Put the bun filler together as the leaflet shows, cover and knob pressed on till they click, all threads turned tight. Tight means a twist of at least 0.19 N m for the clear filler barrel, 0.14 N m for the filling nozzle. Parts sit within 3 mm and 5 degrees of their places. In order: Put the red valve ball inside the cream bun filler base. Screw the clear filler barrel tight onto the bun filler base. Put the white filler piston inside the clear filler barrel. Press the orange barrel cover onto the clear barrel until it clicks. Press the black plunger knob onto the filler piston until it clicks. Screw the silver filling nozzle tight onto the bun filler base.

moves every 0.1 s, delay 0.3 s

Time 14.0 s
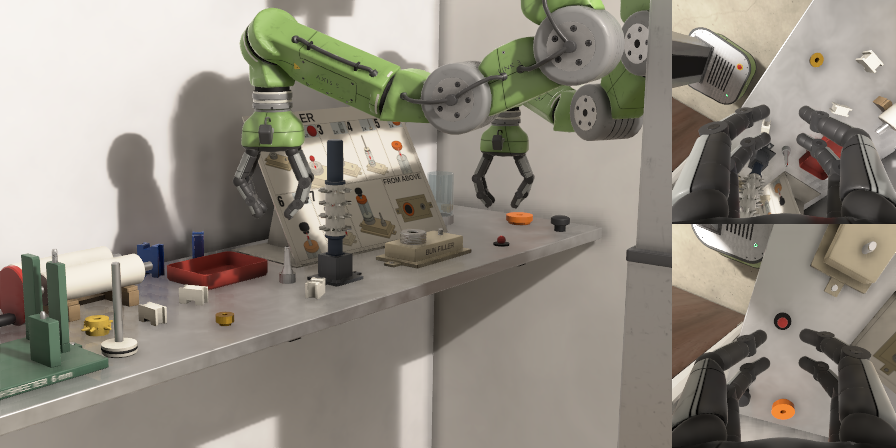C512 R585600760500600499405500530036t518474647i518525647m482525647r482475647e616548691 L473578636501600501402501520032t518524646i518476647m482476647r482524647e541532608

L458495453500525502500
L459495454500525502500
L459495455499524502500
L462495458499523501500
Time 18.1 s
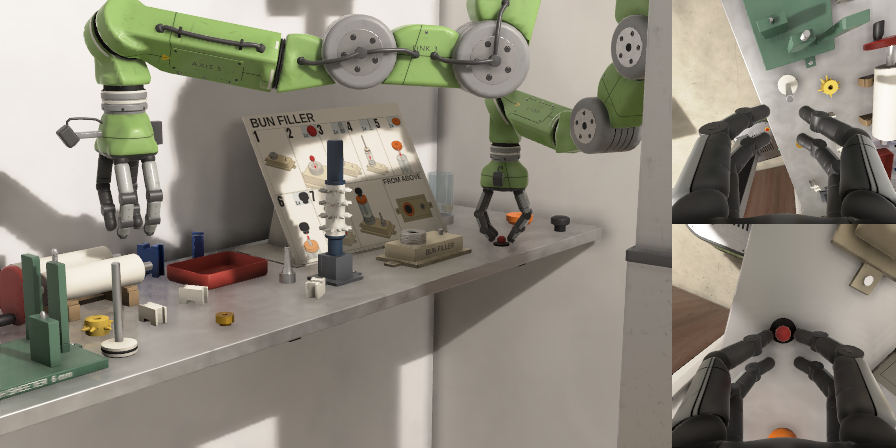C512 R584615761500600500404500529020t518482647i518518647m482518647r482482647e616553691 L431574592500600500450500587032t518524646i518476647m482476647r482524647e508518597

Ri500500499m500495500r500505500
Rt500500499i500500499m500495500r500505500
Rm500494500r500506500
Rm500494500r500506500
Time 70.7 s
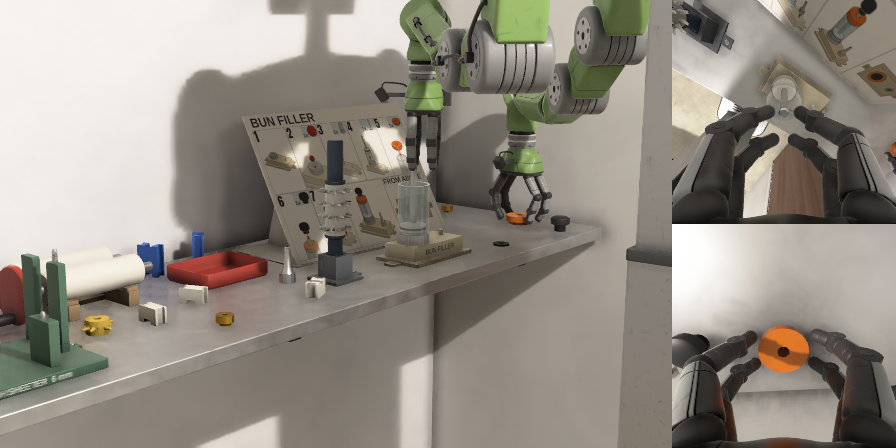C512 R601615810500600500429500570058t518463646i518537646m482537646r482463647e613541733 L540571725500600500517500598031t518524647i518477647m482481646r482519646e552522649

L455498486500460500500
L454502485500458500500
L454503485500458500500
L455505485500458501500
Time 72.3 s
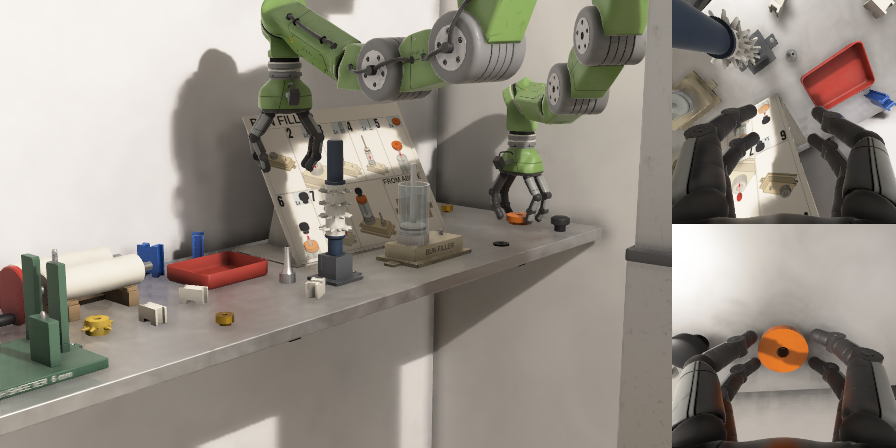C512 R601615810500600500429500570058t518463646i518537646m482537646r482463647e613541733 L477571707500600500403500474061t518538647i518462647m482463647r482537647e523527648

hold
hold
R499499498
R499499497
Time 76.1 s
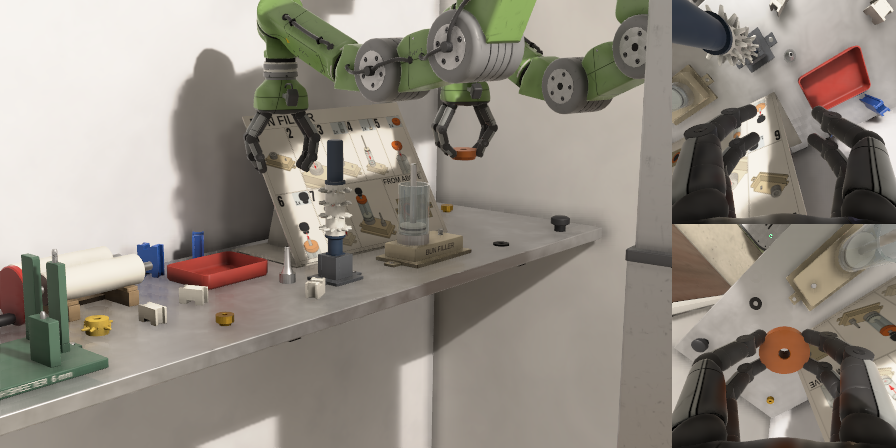C512 R558571753500600501405500468037t519474646i518527645m482528645r482473646e605535697 L477571707500600500404500473061t518538647i518462647m482463647r482537647e523527648

R466493453499475500500
R472494460499479500500
R479495470499485500500
R488497482499491500500
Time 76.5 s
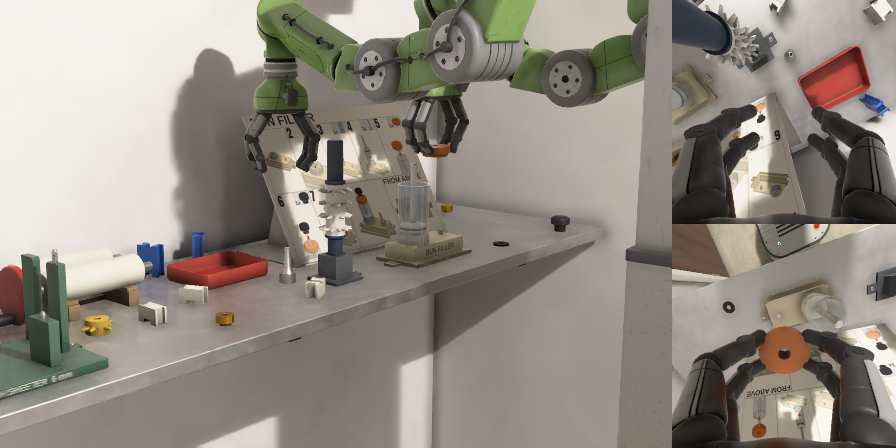C512 R542567733500600501423501436037t519474646i518527645m482528645r482473646e602532692 L476571707500600500404500473061t518538647i518462647m482463647r482537647e523527648

R495498492
R500499498500498501500
hold
hold
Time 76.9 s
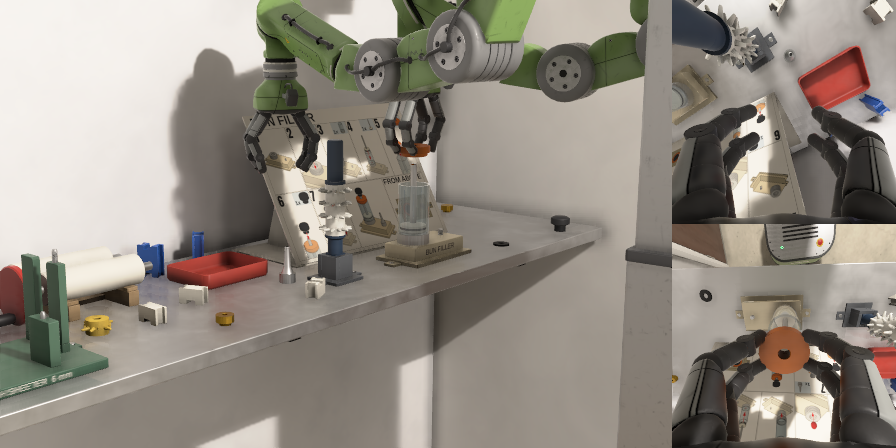C512 R536566725501600501434501425037t519474646i518527645m482528645r482473646e600530690 L476571707500600500404500473061t518538647i518462647m482463647r482537647e523527648

hold
hold
Ri501456478m501456478r501545477
Ri501456478m501456478r501545477
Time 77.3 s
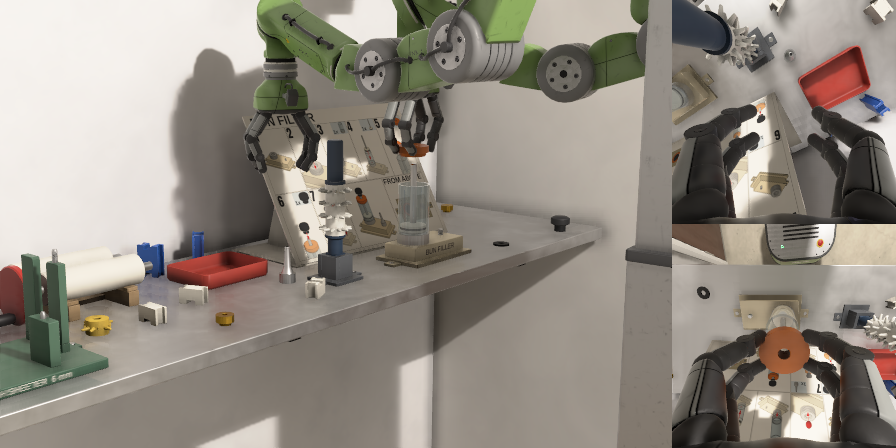C512 R536566725500600501435500424037t519474646i518527645m482528645r482473646e600531690 L476571707500600500404500473061t518538647i518462647m482463647r482537647e523527648

Ri501456478m501456478r501544477
Ri501456478m501456478r501544477
Ri501456478m501456478r501544477
Ri501456478m501456478r501544477
R501500499i501456478m501456478r501544477
Ri501456477m501456478r501544476
Ri502456477m502456478r502544476
Ri502456478m502456478r502544477
Ri502456478m502456478r502544477
R502500499i502456478m502456478r502544477
R502506500499500500500i502456478m502456478r502544477e503494499 Le499500501
R503512502i502456478m502456478r502544477
R502513501i502456478m502456478r502544477
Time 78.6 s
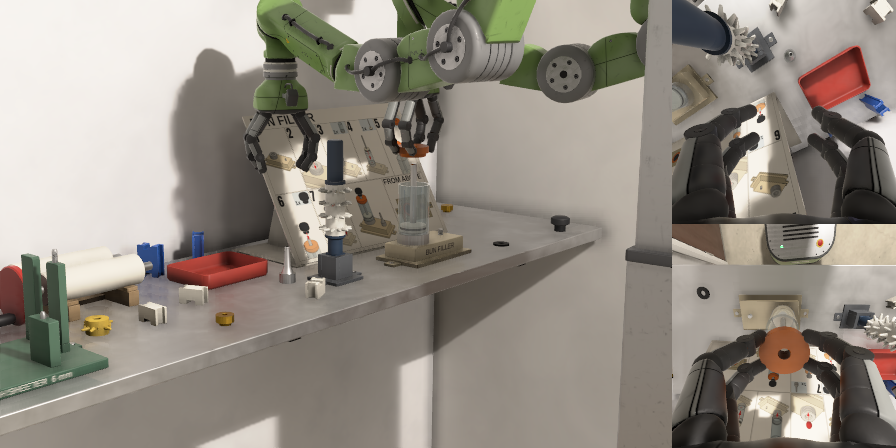C512 R536566725500600501435500424037t519474645i518527645m482528645r482473646e600531690 L476571707500600500404500473061t518538647i518462647m482463647r482537647e523527648

R502511500i502456478m502456478r502544477
R501506499i502456478m502456478r502544477
Ri502456478m502456478r502544477 L501499499
Ri502456478m502456478r502544477
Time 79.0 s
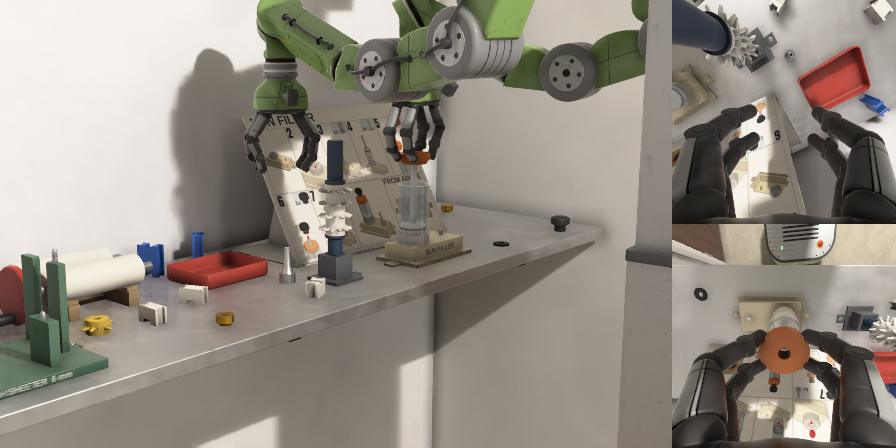C512 R537571726500600500435500424037t519474645i518527645m482528645r482473646e601532690 L477571707500600500404500473061t518538647i518462647m482463647r482537647e523527648

Ri502456478m502456478r502544477
R500500499i502456478m502456478r502544477
R500509499i502456478m502456478r502544477
R501517499i502456478m502456478r502544477
R501519499i502456478m502456478r502544477
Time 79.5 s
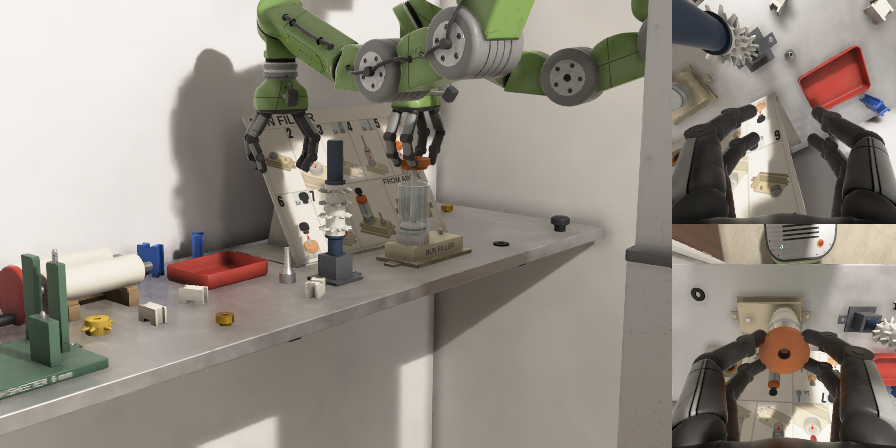C512 R537572725500600500435500424037t519474645i518527645m482528645r482473646e601532690 L477571707500600500404500473061t518538647i518462647m482463647r482537647e523527648

R501516499i502456478m502456478r502544477
R501514499i502456478m502456478r502544477
R501513499i502456478m502456478r502544477
R501513499i502456477m502456478r502544477
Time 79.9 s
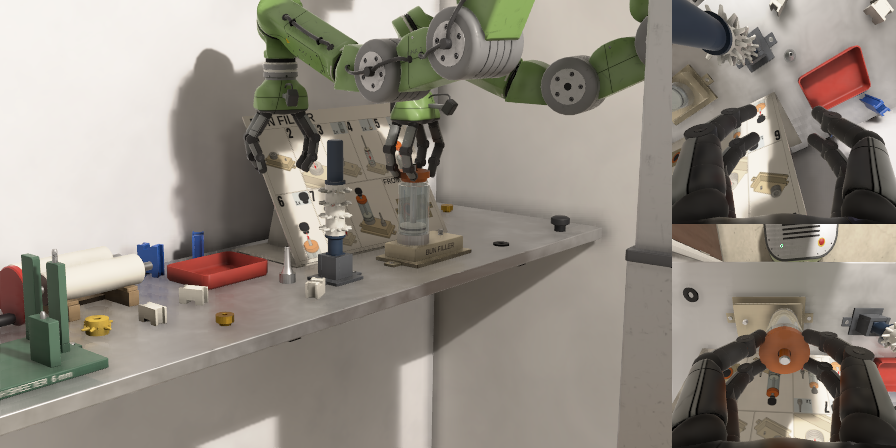C512 R537580725500600499435500424037t519474645i518527645m482528645r482473646e602537689 L476571707500600500404500473061t518538647i518462647m482463647r482537647e523527648

R501516499i502456478m502456478r502544477
R501517499
hold
hold
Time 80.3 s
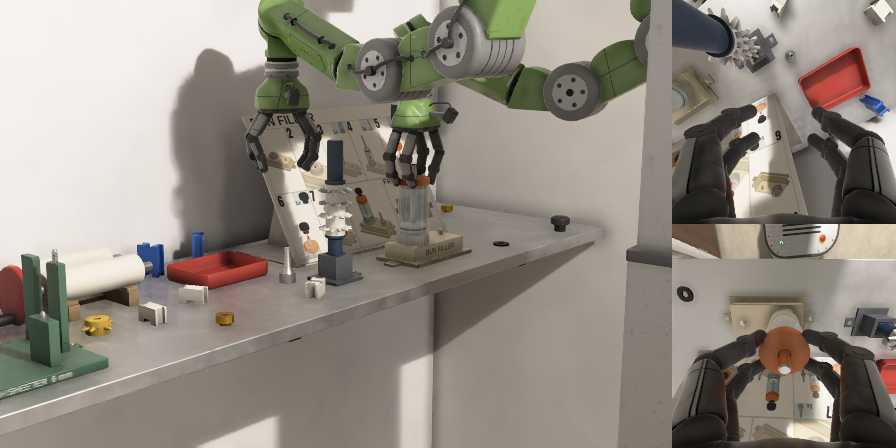C512 R537582725499600501435500424037t519474645i518527645m482528645r482473645e602539689 L477571706500600500404500473061t518538647i518462647m482463647r482537647e523527648

R501510500
R501505500
R501500499
R501497499
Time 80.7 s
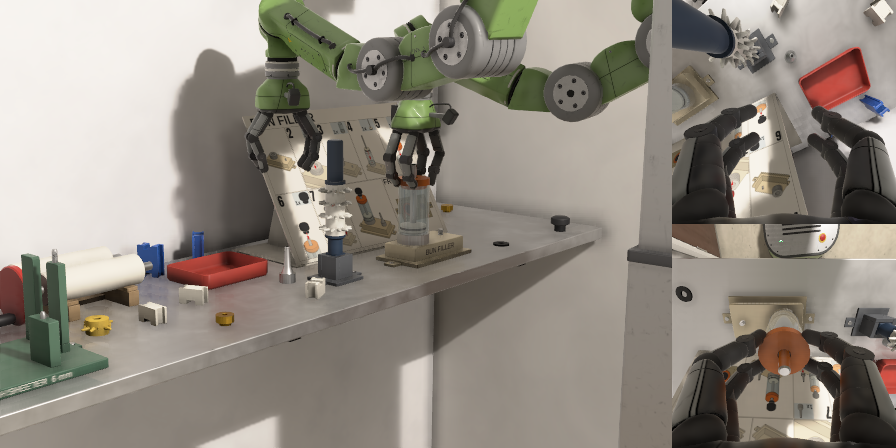C512 R537582725499600500435500424037t519474645i518527645m482528645r482473645e602539689 L477571706500600500404500473061t518538647i518462647m482463647r482537647e523527648

R501496499
hold
hold
R501498499500501500500t499524491i500465486m500465486r500535485
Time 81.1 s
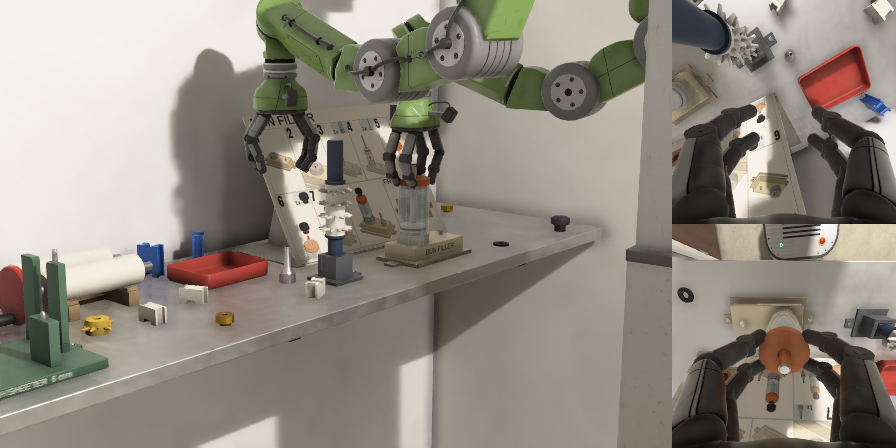C512 R537581725500600499435500424037t519474645i518527645m482528645r482473646e602538689 L476572707500600500404500473061t518538647i518462647m482463647r482537647e523527648

R501498499500502500500t500508498i500487497m500487497r500513497
Rt500499500i500500501m500500501r500500501
R501499499t500499500i500501500m500501500r500499500
R501500499500502500500t500499500i500501500m500501500r500499500
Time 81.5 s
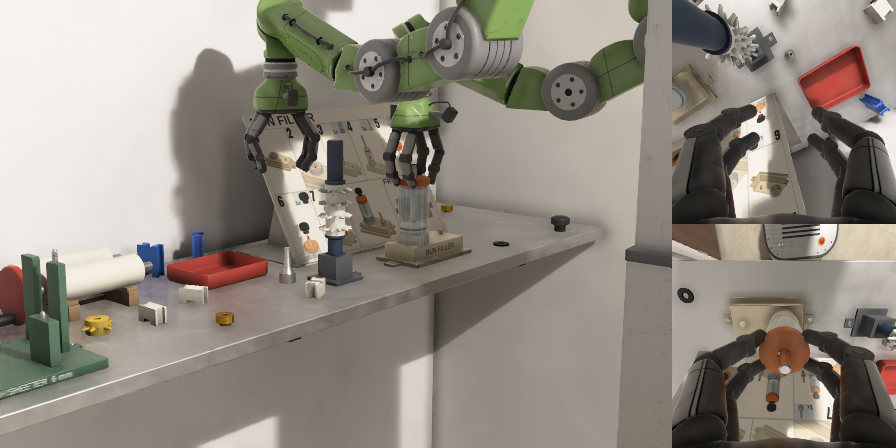C512 R537581725500600499434499425039t520473646i518528646m482529646r482472646e602538689 L476571707500600500404500473061t518538647i518462647m482463647r482537647e523527648

R501498499t500499499i500501499m500501499r500499499
R501488499t500497499i500503499m500502499r500498499
R502478501500501500500m500502499r500498499
R509473506500503500500
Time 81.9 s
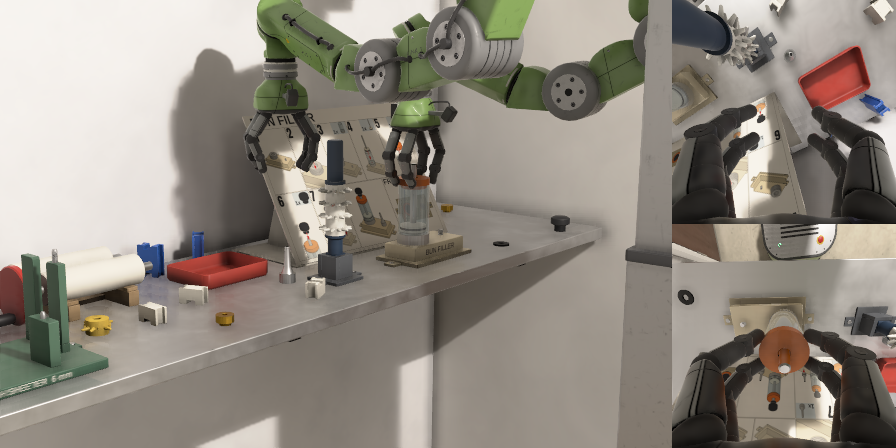C512 R537580725500600499432499426044t520471645i518531646m482532646r482469646e602538689 L477571707500600500404500473061t518538647i518462647m482463647r482537647e523527648

R520475513500506499500t499498501i500501501m500501501r500498501
R532485523500511499500i500501501e513485501 Le499501501
R542498531500514499500t499498501i500501501e517494500
R546509535500515500500e517503500
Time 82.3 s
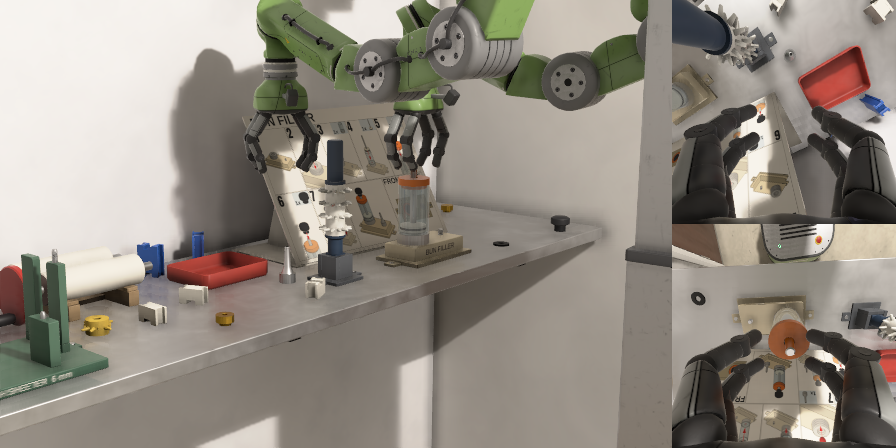C512 R540571728500600500429499429049t520468645i518533646m482533645r482467646e603532690 L476571707500600500404500473061t518538647i518462647m482463647r482537647e523527648

R547515535500515500500
R546517534500516499500
R545518534501516499500m500501500
R545519534501515499500
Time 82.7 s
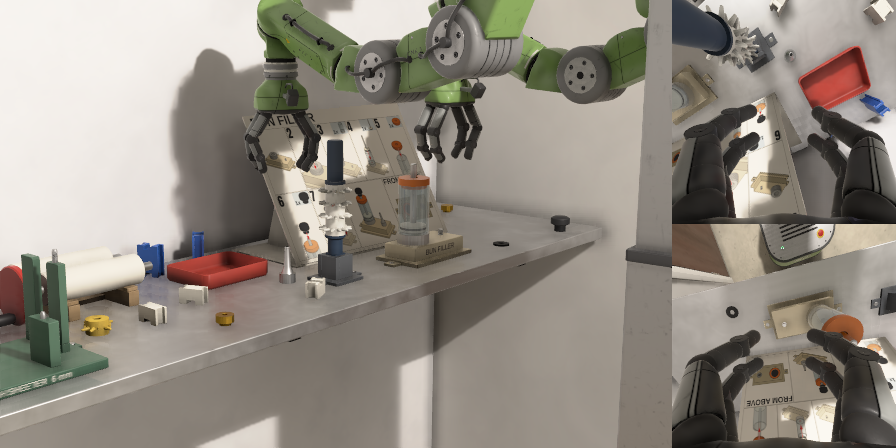C512 R559573742499600499416499446051t519466646i518534646m482533646r482466647e611532689 L477571707500600500404500473061t518538647i518462647m482463647r482537647e523528648

R546519534501515499500
R546518534501515499500
R546518534501515499500
R545519534501515499500
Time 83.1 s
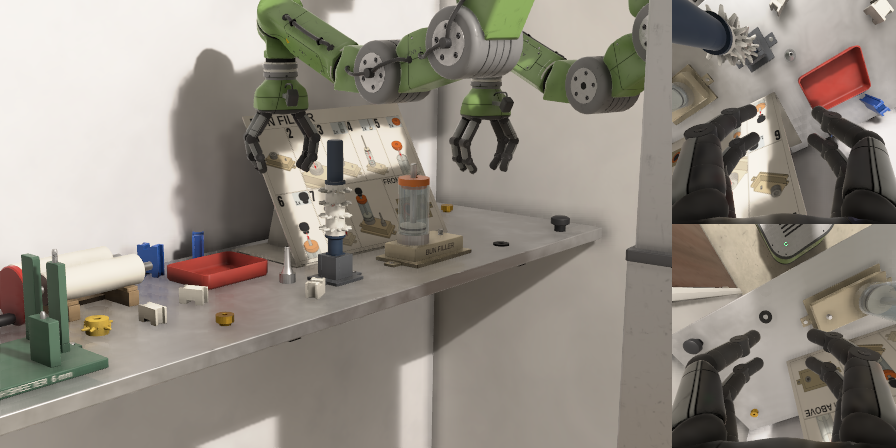C512 R577581757499600499406499466051t519466646i518534646m482534646r482466647e614537691 L477571707500600500404500473061t518538647i518462647m482463647r482537647e523528648

R546519535501516499500
R546519535501516499500
R545518534501515499500
R542517532501514499500
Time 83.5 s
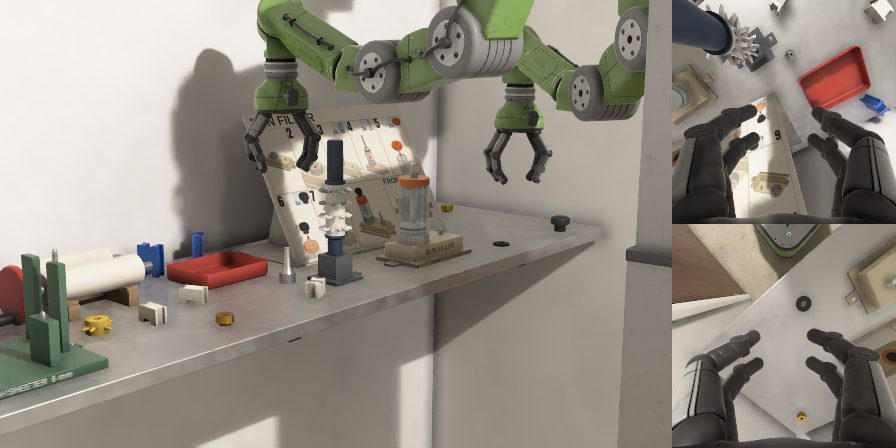C512 R599590773499600499400499490051t519466646i518534646m482534646r482466647e616540698 L477571707500600500404500473061t518538647i518462647m482463647r482537647e523528648

R538515529501513499500
R530511522501510500500
R521507515501507500500
R511503507
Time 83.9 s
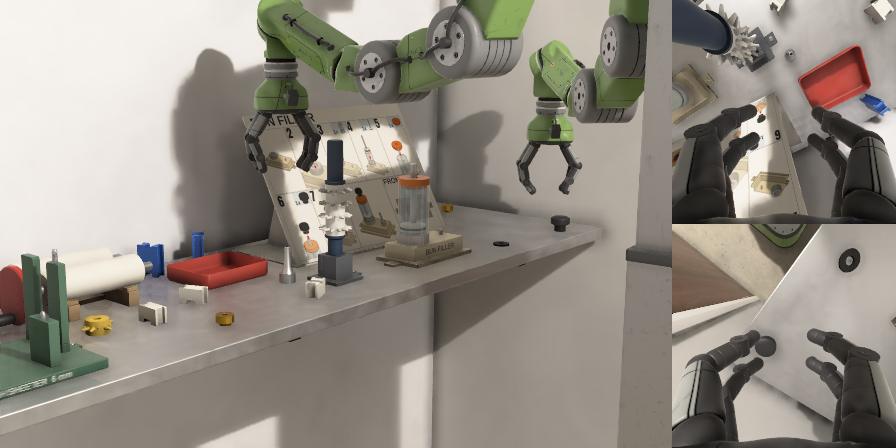C512 R616597786500600498400500510051t519466646i518534646m482534646r482466647e619542709 L477571707500600500404500473061t518538647i518462647m482463647r482537647e523528648

R504500501502501499500
hold
hold
R499499499500500500500
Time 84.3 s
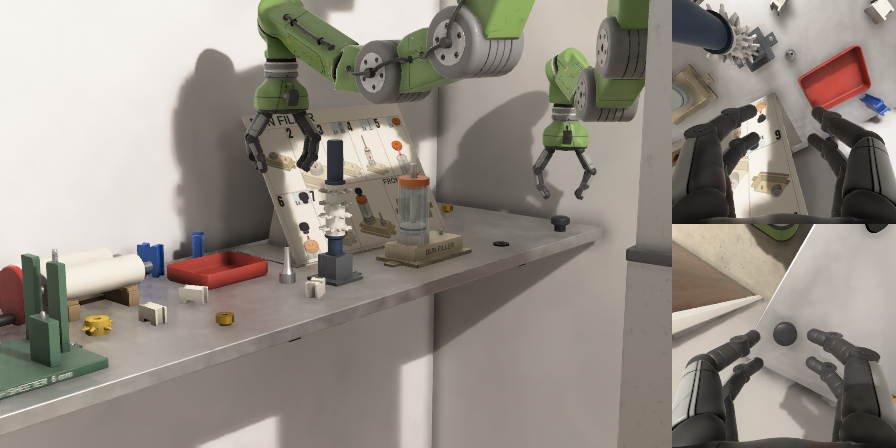C512 R620599789500600500401500514051t519466646i518534646m482534646r482466647e621542712 L477571707500600500404500473061t518538647i518462647m482463647r482537647e523528648

hold
hold
hold
hold
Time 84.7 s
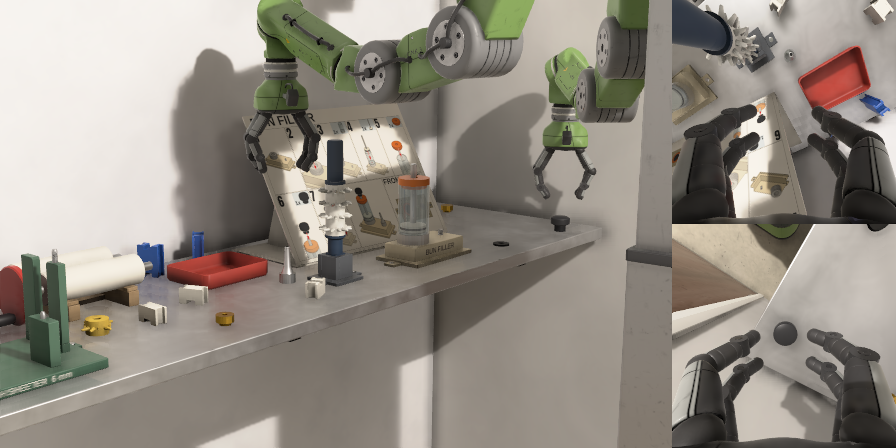C512 R620599789500600500401500514051t519466646i518534646m482534646r482466647e621542712 L477571707500600500404500473061t518538647i518462647m482463647r482537647e523528648

hold
hold
hold
R500499498
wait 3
R499507499t500504500i500495500m500495500r500505500e499507502
R499516500
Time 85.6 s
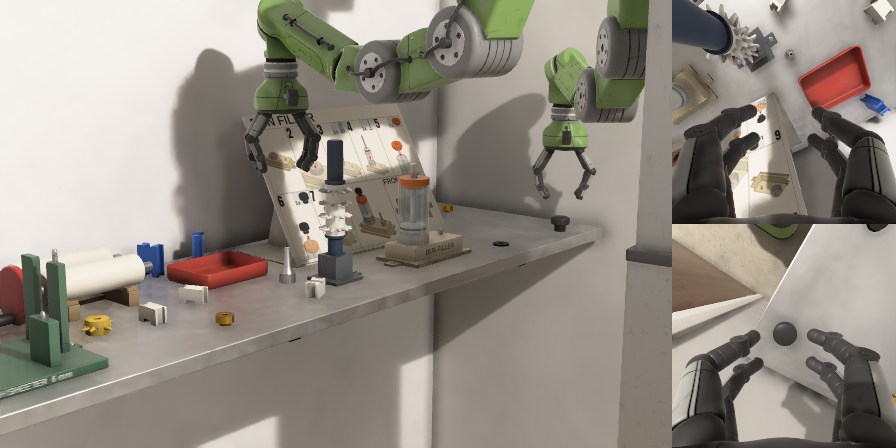C512 R620599789500600500401500514051t519466646i518534646m482534646r482466647e621542712 L477571707500600500404500473061t518538647i518462647m482463647r482537647e523528648

R499524500t500504500i500495500r500505500
R499525500t500501500i500499500m500499500r500501500
R500523499t500508498i500488497m500488497r500513497
R500516499t500501500i500498500m500498500r500502500
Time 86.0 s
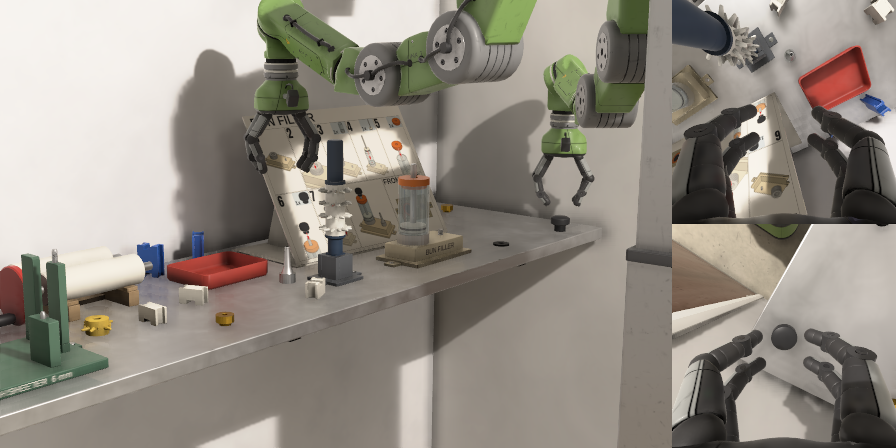C512 R619606789500600499401500514043t519470646i518529647m482530646r482471647e621545712 L477571707500600500404500473061t518538647i518462647m482463647r482537647e523528648

R500508498t500508499i500488497m500489498r500512497
R500502498t500498501i500504501m500503501r500496501
Ri500504501m500503501
hold
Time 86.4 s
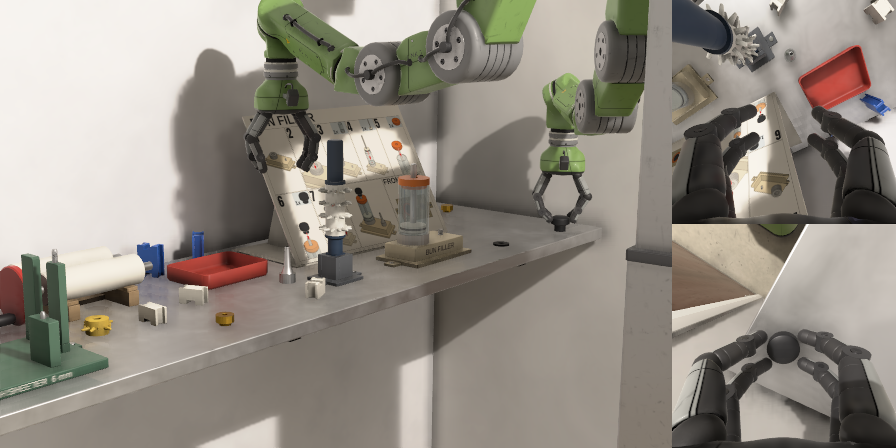C512 R619613789500600499401500514029t519476645i518521645m482522645r482479645e621547712 L477571707500600500404500473061t518538647i518462647m482463647r482537647e523528648

hold
hold
hold
Rt500504500i500496500m500496500r500504500
hold
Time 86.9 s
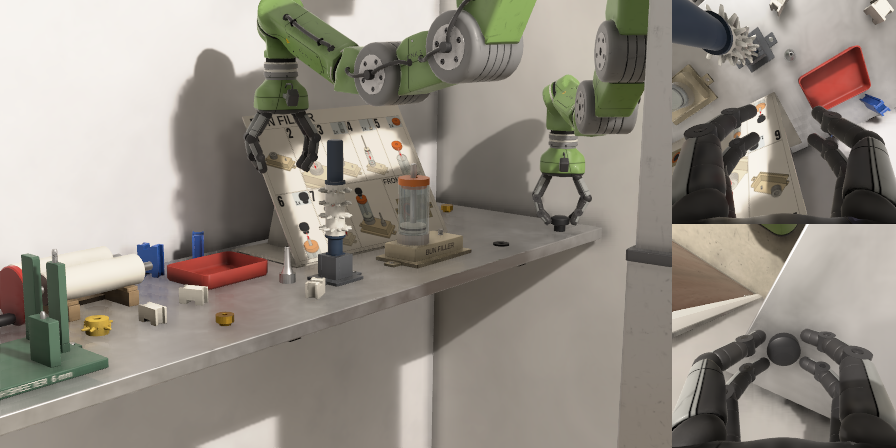C512 R619613790500600500401500514038t519473646i518527646m482527646r482474646e621547712 L477571707500600500404500473061t518538647i518462647m482463647r482537647e523528648

Rt500504500i500496500m500496500r500504500
Rt500504500i500496500m500496500r500504500
Rt500504500i500496500m500496500r500504500
Rt500504500i500496500m500496500r500504500
Rt500504500i500496500m500496500r500504500
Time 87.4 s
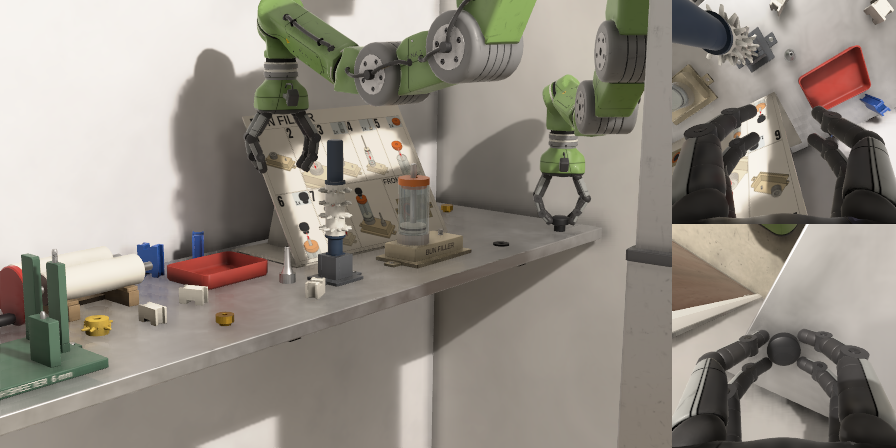C512 R619612789500600500401500514027t519479646i518522646m482522646r482479646e621547712 L477571707500600500404500473061t518538647i518462647m482463647r482537647e523528648

Rt500504500i500496500m500496500r500504500
Rt500499500i500495500m500501500r500499500
Rt500510496i500484494m500484494r500517494
Rt500523489i500468483m500467483r500533483
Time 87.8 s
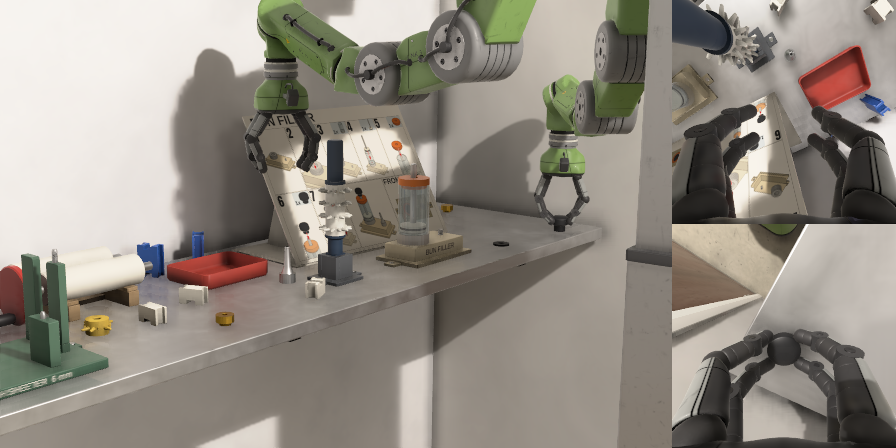C512 R619612789500600500401500514021t519482646i518519647m482519647r482481647e621547712 L477571707500600500404500473061t518538647i518462647m482463647r482537647e523528648

Rt500532482i500459472m500458472r500544471
Rt499529484m500460474
Rt499527484i500459472r500541472
R500492498t498526486i500459473r500540473
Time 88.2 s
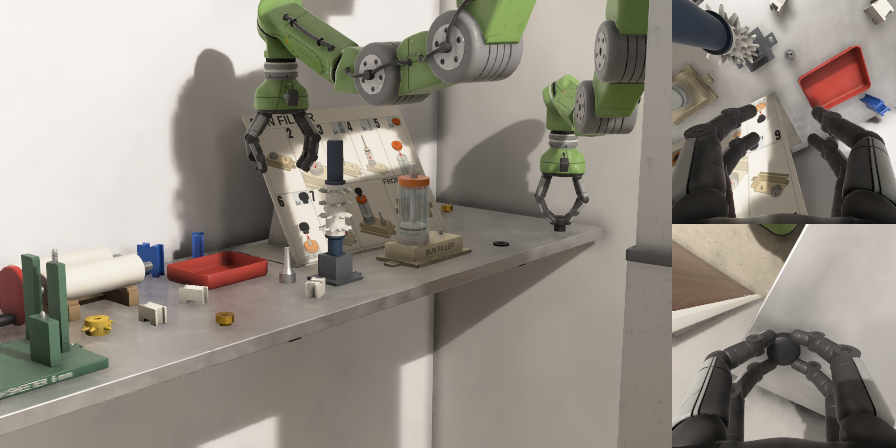C512 R619613789500600500401500514013t520487644i518515646m482515645r482485645e621547712 L477571707500600500404500473061t518538647i518462647m482463647r482537647e523528648

R500481498
R497467496501499500500
R491456491500497500500
R482450484500494500500
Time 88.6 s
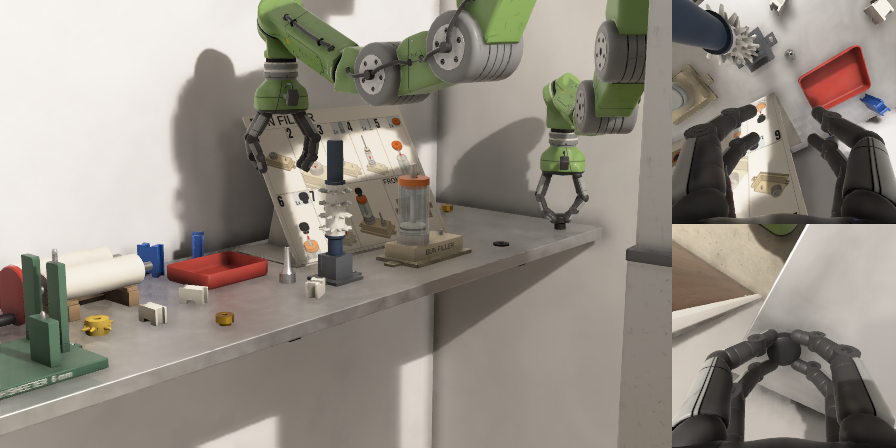C512 R619607789500600500401500514013t520487644i518515646m482515645r482485645e621547712 L477571707500600500404500473061t518538647i518462647m482463647r482537647e523528648

R472452477499491500500
R464459471499488500500
R459466467499486500500
R456472464499486500500
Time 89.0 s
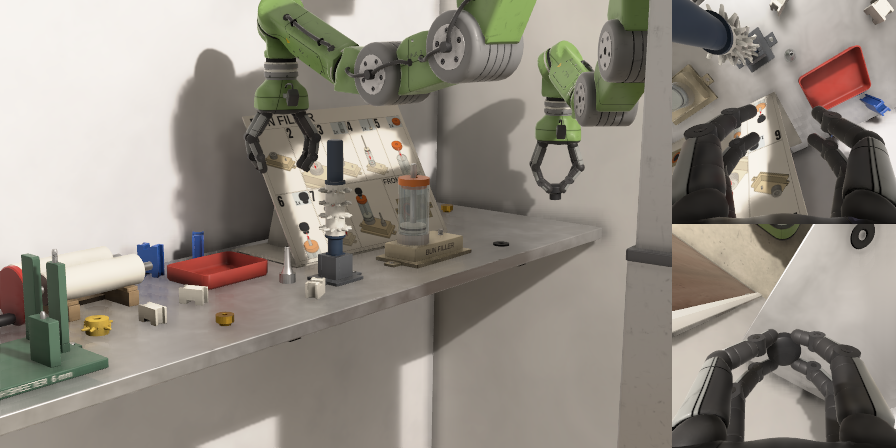C512 R612590784500600501400500506013t520487644i518515646m482515645r482485645e619542707 L477571707500600500404500473061t518538647i518462647m482463647r482537647e523528648

R454476463499485500500
R453479463499485500500
R452482462498485500500e493485485 Le499501501
R452484462498485500500
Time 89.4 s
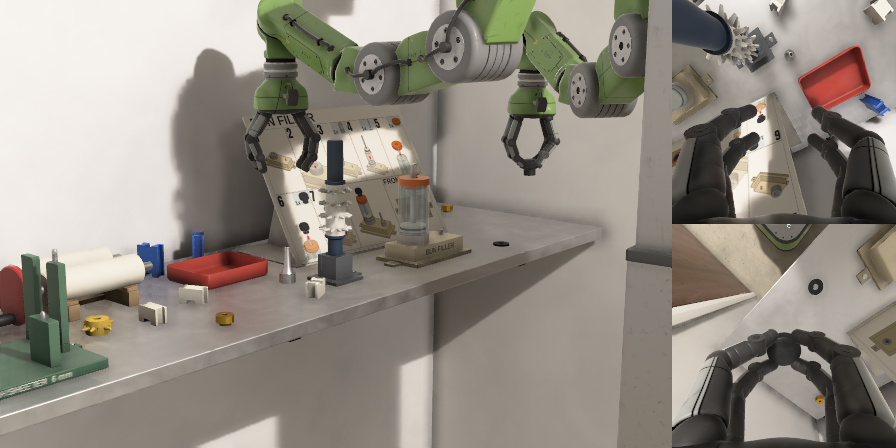C512 R594578770500600501401501486013t520487644i518515646m482515645r482485645e615538699 L477571707500600500404500473061t518538647i518462647m482463647r482537647e523528648

R451485462499484501500
R450486462499484501500
R451487462499485501500
R452489461499485500500t498525486i501459472m501460474r501540473
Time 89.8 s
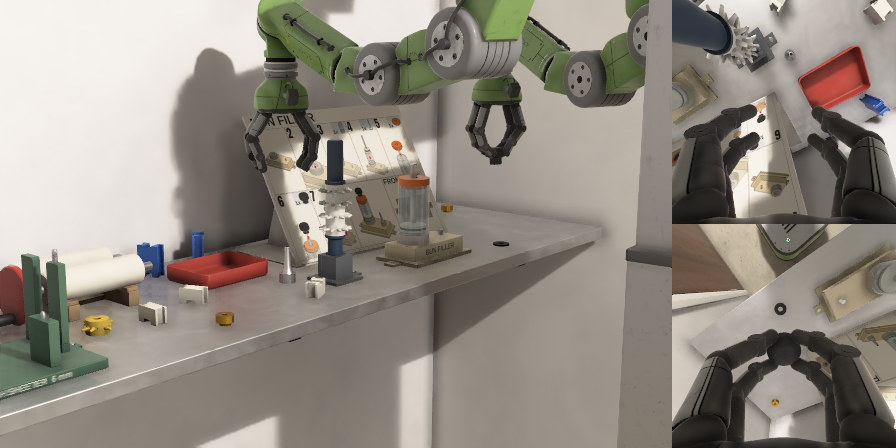C512 R571570754500600501407501462013t520487644i518515646m482515645r482485645e613533693 L477571707500600500404500473061t518538647i518462647m482463647r482537647e523529648

R452490460499485500500
R453491460499485501500
R457492461499486501500
R464493466500488501500
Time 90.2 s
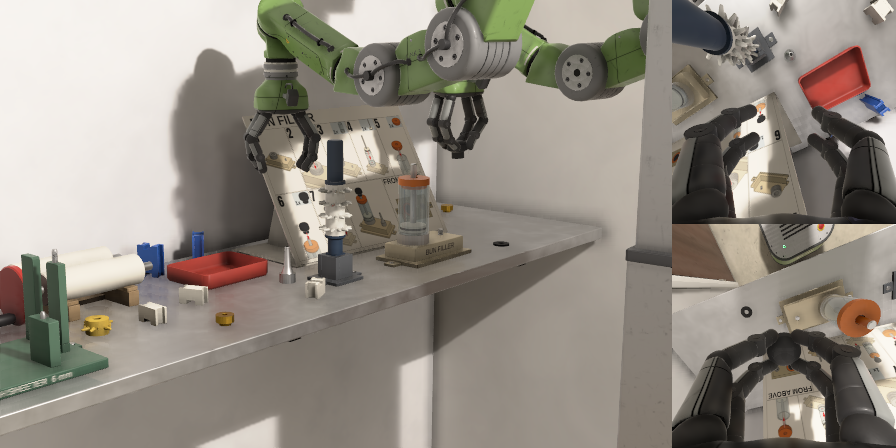C512 R554566740501600500416501446013t520487644i518515646m482515645r482485645e607530691 L477571707500600500404500473061t518538647i518462647m482463647r482537647e523529648

R474495474500491501500
R484497484499495501500
R494498493
hold
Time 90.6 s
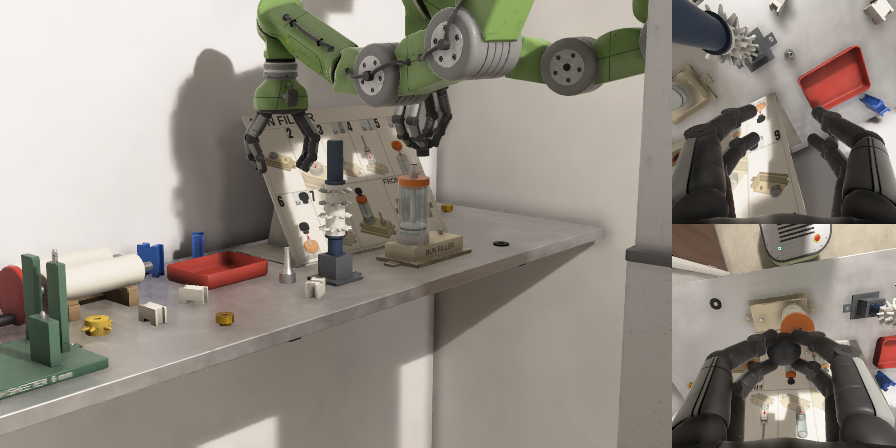C512 R538564727501600501427501432013t520487644i518515646m482515645r482485645e601528690 L476571707500600500404500473061t518538647i518462647m482463647r482537647e523529648

Ri501459472m501460474r501540473
Ri501459472m501460474r501540473
Rt498525487i501459472m501460474r501540473
Ri501459472m501460474r501540473
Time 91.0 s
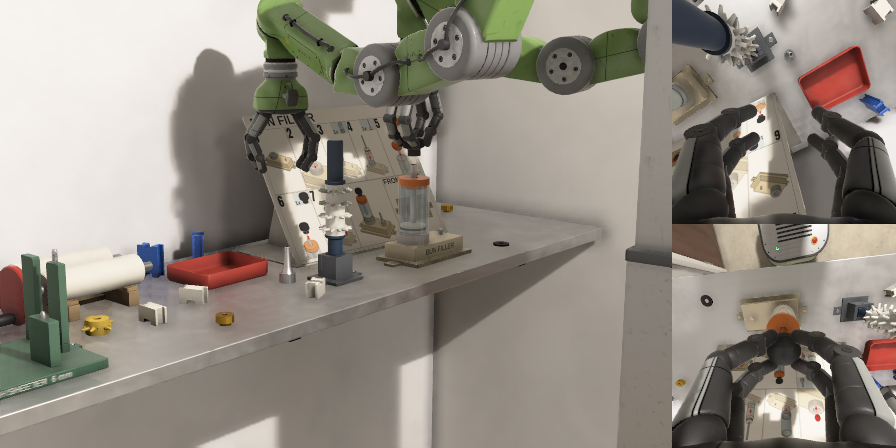C512 R536563725500600500428500431013t520487644i518515646m482515645r482485645e600528690 L477571707500600500404500473061t518538647i518462647m482463647r482537647e523529648

Ri501459472m501460474r501540473
Ri501459472m501460474r501540473
Ri501459472m502460474r502540473
Ri502459472m502460474r502540473
Ri502459472m502460474r502540473
Ri502459471m502460473r502540472
Ri502459471m502460473r502540472
Ri502459471m502460474r502540473
Ri502459471m502460474r502540473
Rt498524487i502459471m502460474r502540473
Ri502459471m502460474r502540473
R501500500i502459471m502460473r502540472
Ri502459471m502460473r502540472
Ri502459471m502460473r502540472
Ri502459471m502460474r502540473
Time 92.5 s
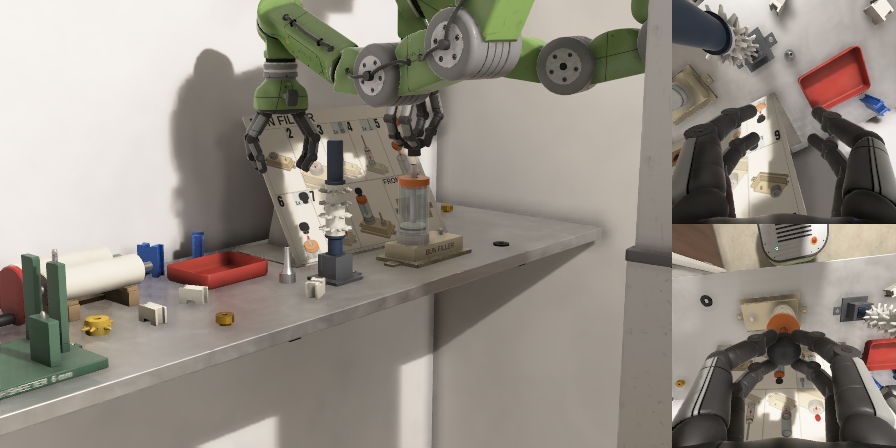C512 R536564726500600500428500431013t520487644i518515646m482515645r482485645e600528690 L477571707500600500404500473061t518538647i518462647m482463647r482537647e523529648

R501500499i502459471m502460474r502540473
R501507499i502458471m502460473r502540472
R502514499t497524487i502458470m502460473r502541472
R502517499i502458470m502460473r502541472e502510499 Le499500501
R501514499i502458470m502460473r502540472e501508499
R501508499i502458470m502460473r502540472e499505500
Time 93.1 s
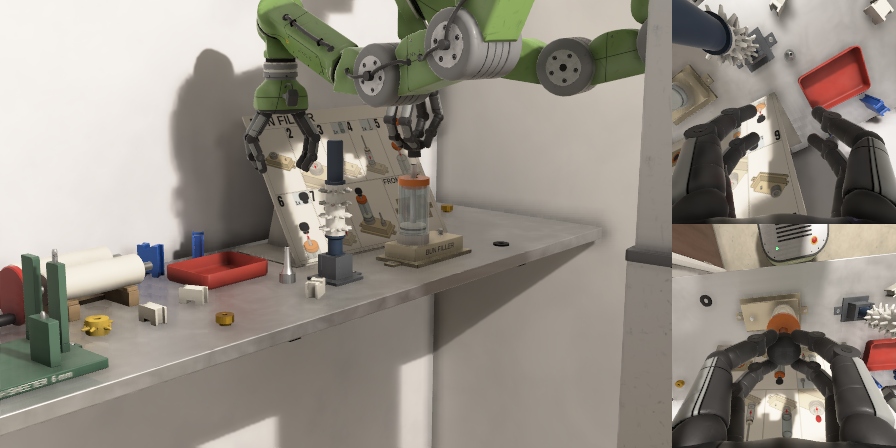C512 R536567726500600500428500431013t520487644i518515646m482515645r482485645e600530690 L477571707500600500404500473061t518538647i518462647m482463647r482537647e523529648

R501503499i502458471m502460474r502540473e499502500
Ri502458471m502460474r502540473
Ri502458471m502460474r502540473
Ri502458471m502460474r502540473
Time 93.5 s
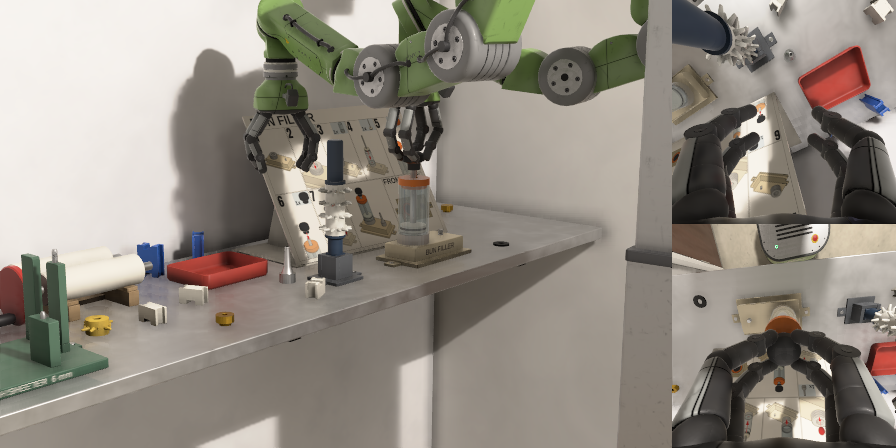C512 R536570726499600500428499431013t519486644i518515646m482515645r482485645e601532690 L477571707500600500404500473061t518538647i518462647m482463647r482537647e523529648

Ri502458471m502460474r502540473
Ri502458471m502460474r502540473
R502507499i502458471m503460474r502540473
R502511499i502458470m503460473r503540472
R502514499t498524488i502458471m503460474r503540473e501505499
R502517500t499527485i500460473e502504499
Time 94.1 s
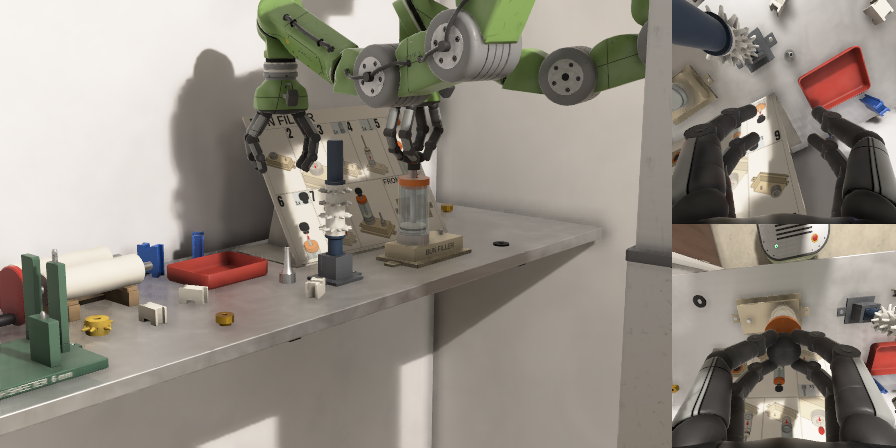C512 R536570726499600500428499431013t519486644i518515646m482515645r482485645e601532690 L477571707500600500404500473061t518538647i518462647m482463647r482537647e523529648

R502517500e502505499
R502516500500500498500e502507499
R502513500e502504498 Le500501500
R502509500
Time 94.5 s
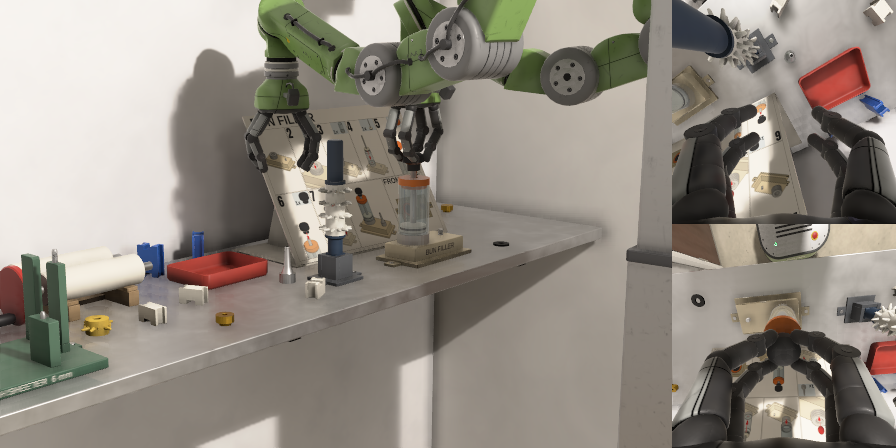C512 R536570725498600501428499431012t520487644i518515645m482515645r482485645e601532690 L477571706500600500404500474061t518538647i518462647m482463647r482537647e523529648

R502505500
R503502500
R502501499
R502501499
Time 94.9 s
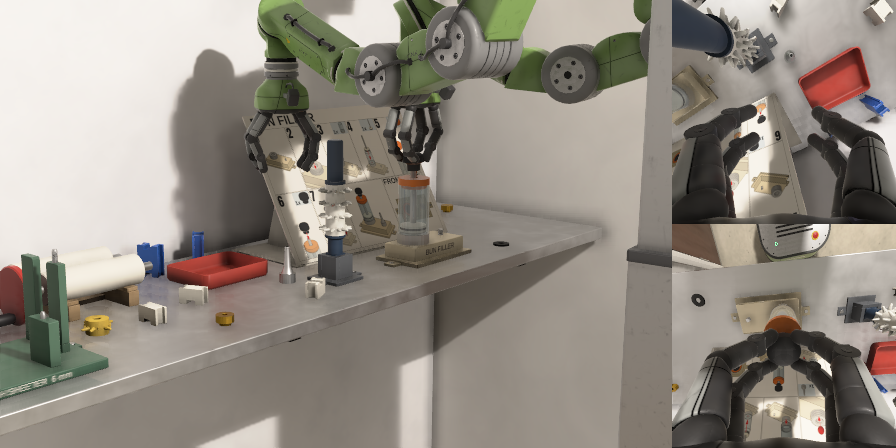C512 R536570726499600500428499431012t520487644i518515645m482515645r482485645e601531690 L477571706500600500404500473061t518538647i518462647m482463647r482537647e523529648

hold
hold
R502500499t499514494i500477490m500478490r500522490 L494499493
R502499499500501499500t500499500i500499500m500499500r500501500 L486499486
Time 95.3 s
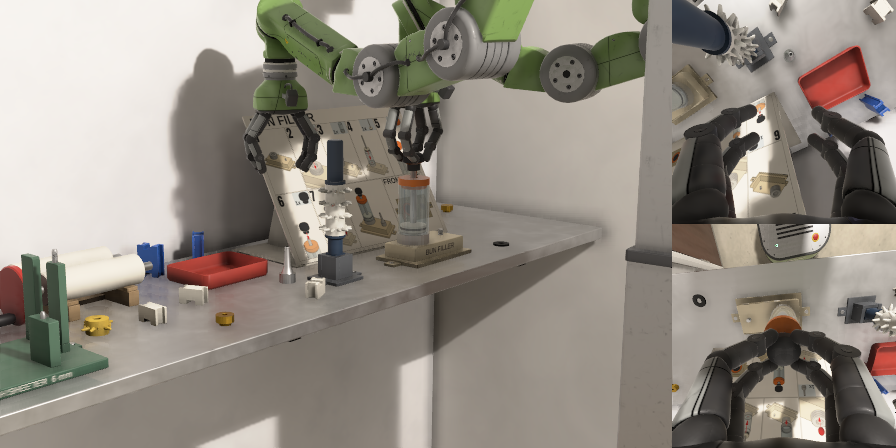C512 R536570726499600500428500431012t520487644i518515645m482515645r482486645e601531690 L476571707500600500404500473061t518538647i518462647m482463647r482537647e523529648

Ri500501500m500501500r500499500 L479500479
R501499499500501500500t500499500m500502500r500499500 L476500475
R501499499500502500500t500499500i500501500m500502500r500499500 L478499478
R500498499t500498500i500502500m500502500r500499500 L484499483
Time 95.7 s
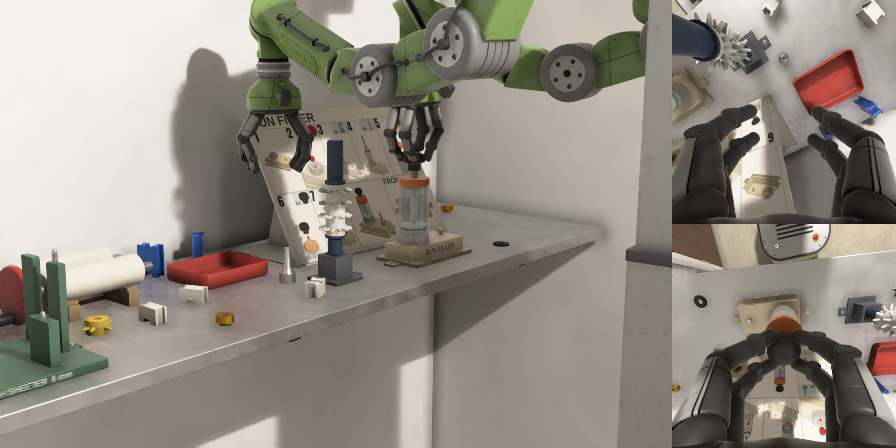C512 R537570726500600500427500431017t520485645i518517646m482516645r482483646e601530690 L471571702500600500404500474061t518538647i518462647m482463647r482537647e521529646

R498490501t499497499i500503499m500504499r500497499 L492499491
R496481503t499497499m500503500
R491476506
R486476509t500498501i500502501m500502501r500497501
